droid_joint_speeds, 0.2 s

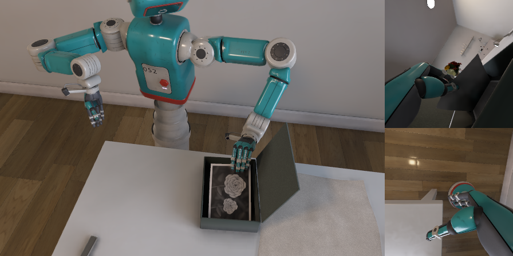R joints 87 55 -71 136 -100 92 30, 320 -95 75, 55 54 -64, -38 -52 -77, 63, tips 10 -7 82, 14 68 83, 2 69 83, -8 69 81, -19 68 68. L joints 31 104 -67 116 -81 -52 159, 359 328 83, 85 1 -53, -53 17 -83, 0, tips 10 -26 83, 15 -33 83, 1 -31 84, -8 -28 81, -17 -30 72. Torso joints 208. Camera 872 388 728, -67 -23 -71, -32 95 0

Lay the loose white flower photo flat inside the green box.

[0.00, 0.00, 0.00, 0.00, 0.00, 0.00, 0.00, 0.00, 0.000, 0.000, 0.000, 0.000, 0.000, 0.000, 0.000, 0.000, 0.000, 0.000, 0.000, 0.000, 0.000, 0.000, 0.000, -0.04, 0.01, -0.01, 0.20, 0.57, 0.27, -0.29, 1.00, -0.001, 0.034, 0.008, -0.001, -0.032, 0.008, 0.000, -0.030, 0.000, -0.005, -0.041, 0.005, 0.000, -0.015, 0.000, 0.000]
